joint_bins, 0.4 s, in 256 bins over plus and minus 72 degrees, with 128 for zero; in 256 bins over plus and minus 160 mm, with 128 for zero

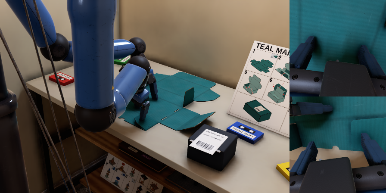R joints -23 -11 107 13 -76 19, 391 -27 46, 23 34 -91, 10 -94 -33, 94. L joints -19 18 70 14 -83 -72, 514 10 18, 0 -26 -97, -100 0 0, 94. Torso joints 753. Base. Camera -430 -801 680, 67 58 -46, 66 -75 2

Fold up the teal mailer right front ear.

128 128 127 128 129 128 255 128 128 128 128 128 128 255 128 128 128 128
